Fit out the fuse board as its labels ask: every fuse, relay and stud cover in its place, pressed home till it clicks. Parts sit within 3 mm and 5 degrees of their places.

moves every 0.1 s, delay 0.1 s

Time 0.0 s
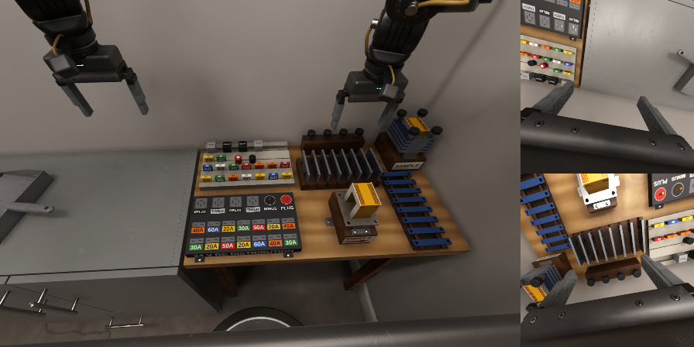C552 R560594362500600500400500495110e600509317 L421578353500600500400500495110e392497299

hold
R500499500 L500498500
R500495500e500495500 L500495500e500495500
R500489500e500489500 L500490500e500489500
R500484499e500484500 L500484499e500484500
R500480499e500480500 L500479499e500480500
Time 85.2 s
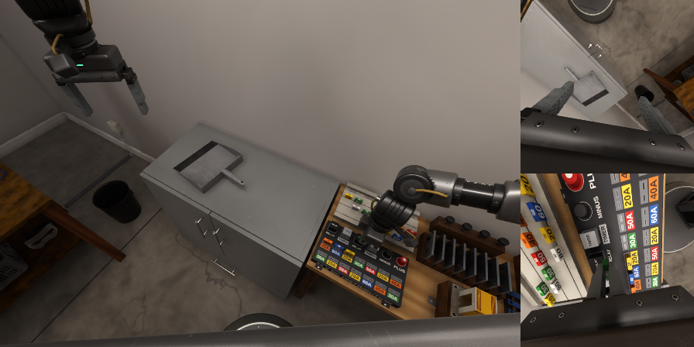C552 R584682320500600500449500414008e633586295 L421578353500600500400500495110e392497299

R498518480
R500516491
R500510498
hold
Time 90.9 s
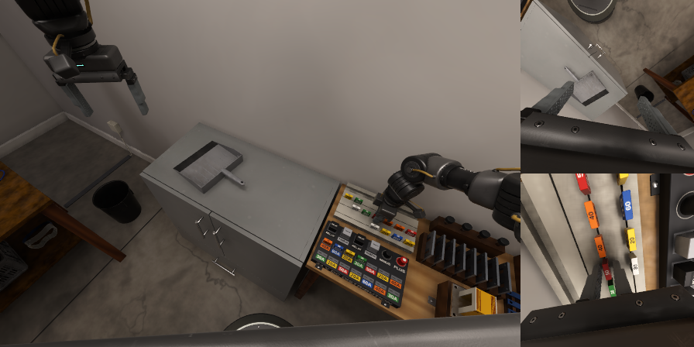C552 R609695349500600500449500414018e624590302 L421578353500600500400500495110e392497299

hold
R500498500
R500491500
R499482498
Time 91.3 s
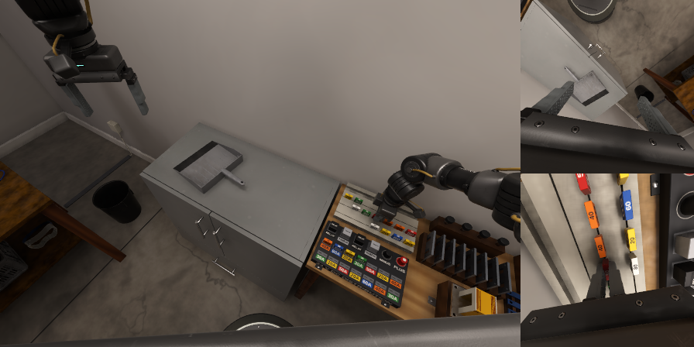C552 R609695349500600500449500414008e624590302 L421578353500600500400500495110e392497299

R496473490
R493469479
R487475466e524485481
R482485454e523489478
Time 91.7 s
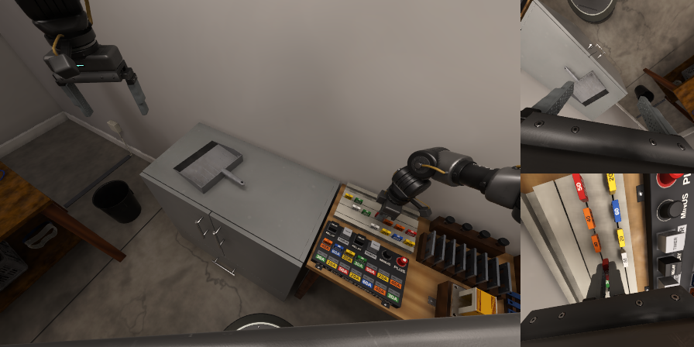C552 R608686345500600500449500414008e630584299 L421578353500600500400500495110e392497299

R479494448e519495478
R479498446
R479501447
R479503448
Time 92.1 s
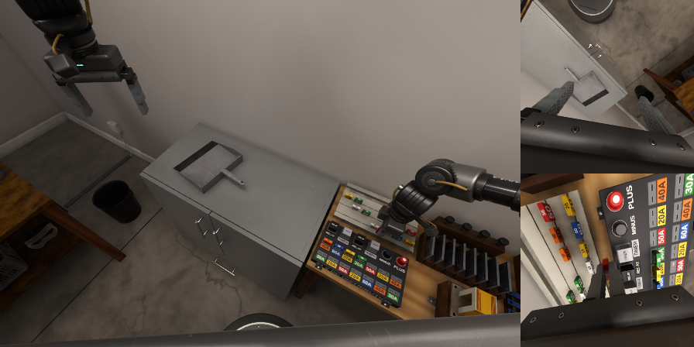C552 R600682326501600500449501414008e638582290 L421578353500600500400500495110e392497299

R481509455
R485514463
R491518477
R496517490
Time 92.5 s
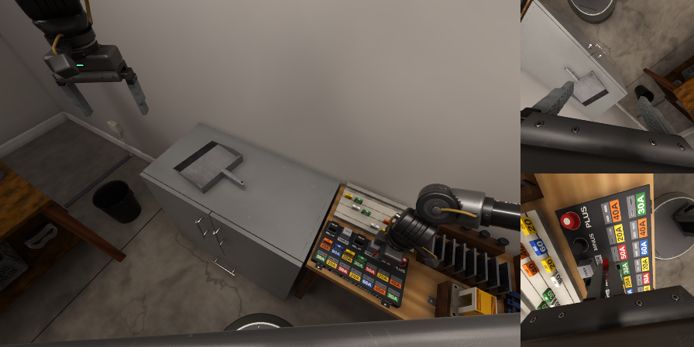C552 R593685308500600500449500414008e641585285 L421578353500600500400500495110e392497299

R499511498
hold
R500500500
hold
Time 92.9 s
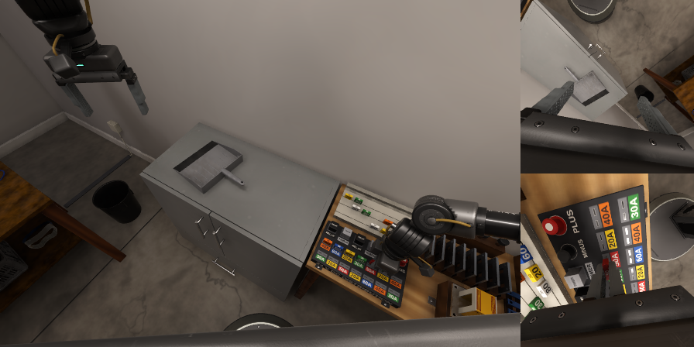C552 R592690305500600500449500414008e640588284 L421578353500600500400500495110e392497299

hold
R500502500
R500504500
R500506500
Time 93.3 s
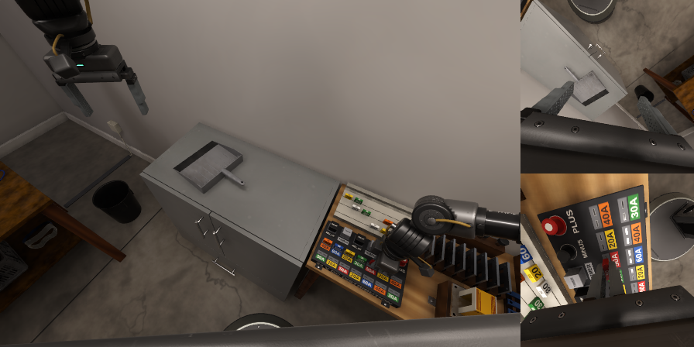C552 R592690305500600500449500414008e640588284 L421578353500600500400500495110e392497299

R500507500
R500510499
R500513499
R500515499
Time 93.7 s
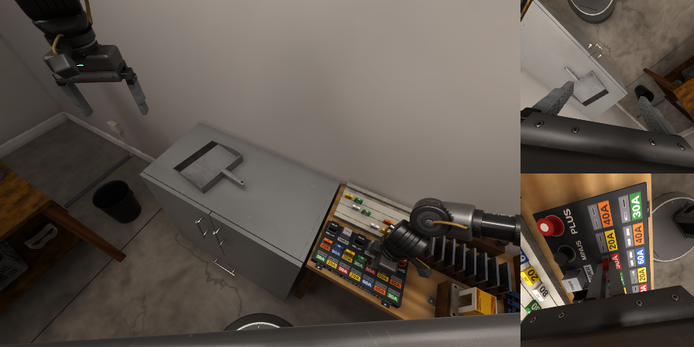C552 R592693306500600500449500414008e639589284 L421578353500600500400500495110e392497299

R500516499
R500514499
R500511499
R500505499
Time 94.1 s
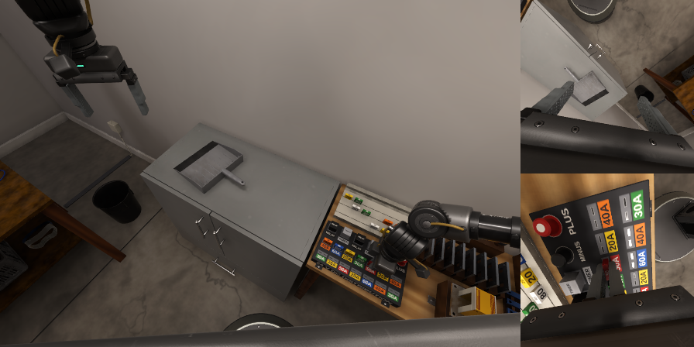C552 R593694306501600500449501414008e639591284 L421578354500600500400500495110e392497300

R500500499
R500498499
hold
hold
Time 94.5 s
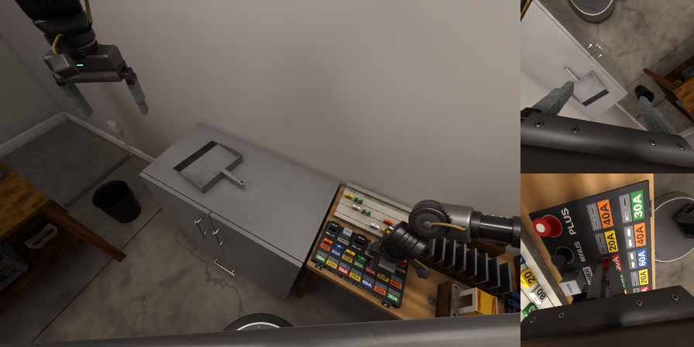C552 R591694305500600500449500414008e639590283 L421578353500600500400500495110e391497298

hold
hold
R500498500500500500510
Re501496502
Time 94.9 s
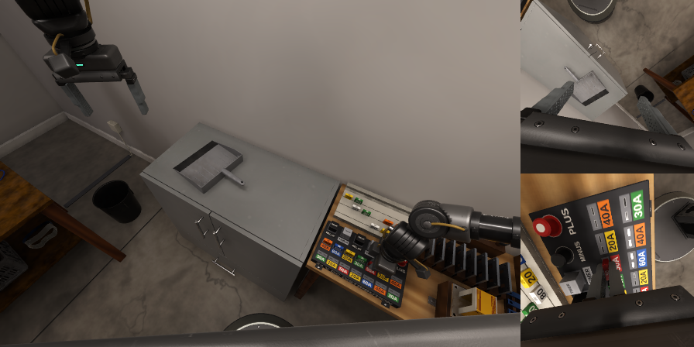C552 R592694305500600500449500414008e639590283 L421578353500600500400500495110e392497299

hold
hold
R500496499
R500488500
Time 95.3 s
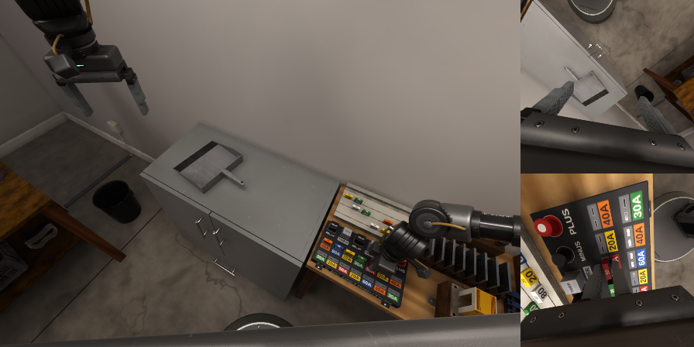C552 R592693306500600500449500414018e639590284 L421578353500600500400500495110e392497299

R503479504
R507474511
R515477522500500500503
R524487534
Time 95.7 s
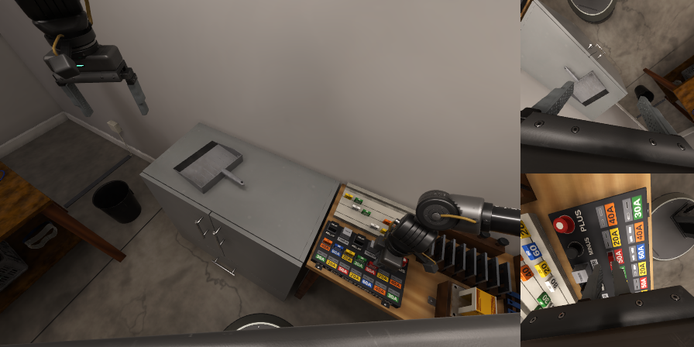C552 R594685308500600500449500414018e641586284 L421578353500600500400500495110e392497299

R530496543
R533500547
R530503544
R526508538500500500500
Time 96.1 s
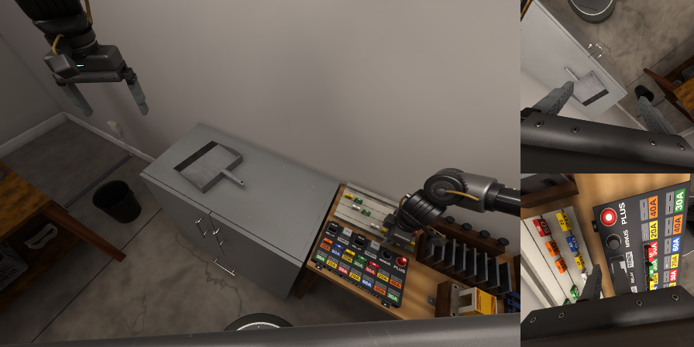C552 R606683325500600500449500414021e641582286 L421578353500600500400500495110e392497299

R519512528
R511514516
R505512506
hold
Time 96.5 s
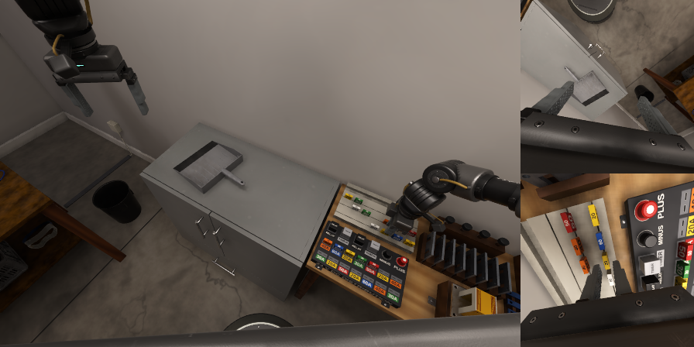C552 R612688335500600500449499414021e637584291 L421578353500600500400500495110e392497299

hold
R500500500
hold
R499501500e499498503
R500507500
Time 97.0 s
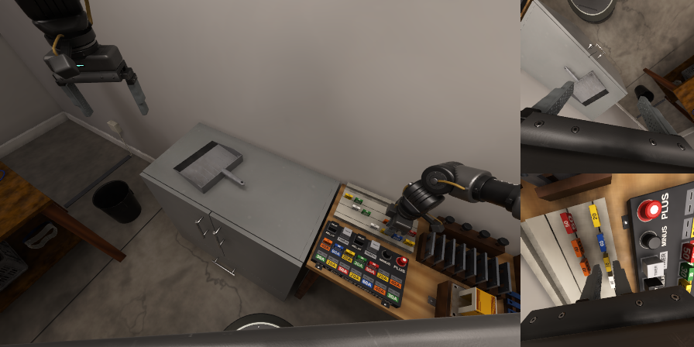C552 R613689335500600500449500414021e637585291 L421578353500600500400500495110e392497299

R500513500
R501516499
R500514499
R500509499
